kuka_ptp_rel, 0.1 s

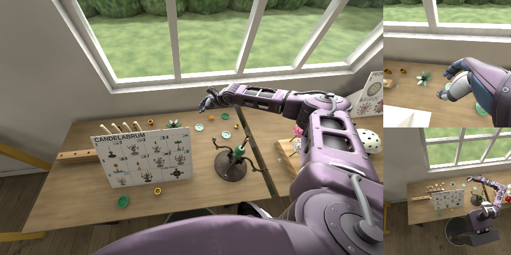R joints 74 50 -96 87 72 -33 77, 576 -154 246, -5 63 -78, 92 -27 -27, 35, tips 13 16 104, 20 63 105, 5 64 105, -8 34 56, -18 33 50. Torso joints 847. Base. Camera 122 -19 757, 56 -11 -82, -19 -98 0

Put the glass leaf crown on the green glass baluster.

PTP_REL {A1 -0.02, A2 -0.06, A3 0.00, A4 -0.18, A5 0.19, A6 0.04, A7 -0.20}
GRIP(35.6)
SET_base({forward 22.5, left 14.5, turn_left 2.57})
